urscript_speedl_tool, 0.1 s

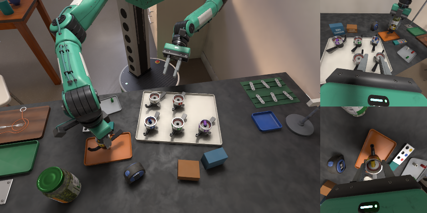R -203 563 290, 0 100 0, -73 0 68, 49. L 43 506 571, -31 50 -81, -94 -1 35, 34. Camera 655, 0 79 61, 100 0 0

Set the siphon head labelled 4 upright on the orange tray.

speedl(in_tool([0.003, 0.003, 0.028, 0.01, 0.00, 0.06]), a=5) # right
rq_move(163) # right
speedl(in_tool([0.000, 0.000, 0.000, 0.00, 0.00, 0.00]), a=5) # left
rq_move(175) # left
